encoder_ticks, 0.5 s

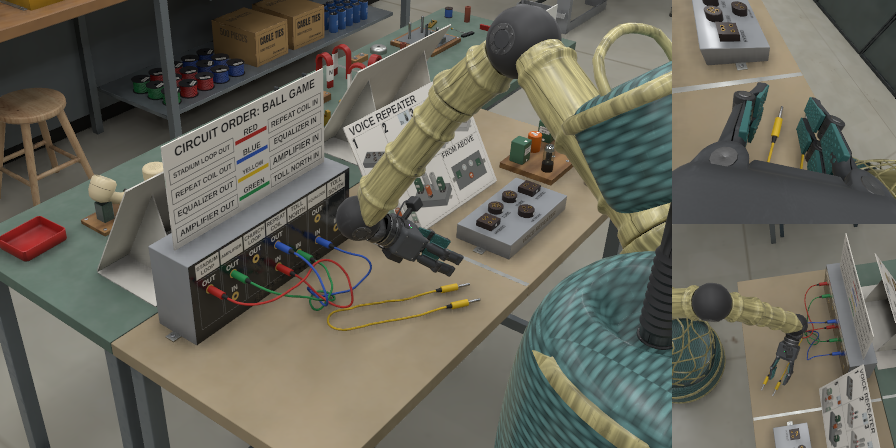R joints 122 14 14 97 111 81 161, 697 -391 93, -31 -76 -57, -93 37 0, 50. Torso joints 688. Camera -275 743 1139, 63 -55 -55, -66 -75 0
3432,2204,2210,3157,3305,2975,3885,50,688

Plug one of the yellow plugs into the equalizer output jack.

3419,2203,2209,3154,3302,2967,3893,50,688
